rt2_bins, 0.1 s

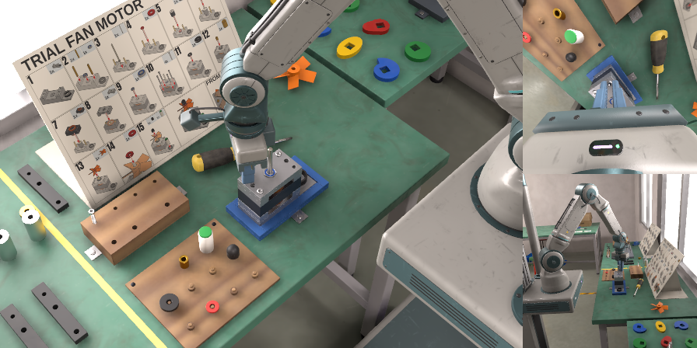R 420 267 113, -1 0 -100, 85 -53 -1, 9. Base. Camera -168 802 1117, 45 -43 -78, -69 -72 0

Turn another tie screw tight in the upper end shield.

0 128 128 128 128 128 83 255 128 128 128
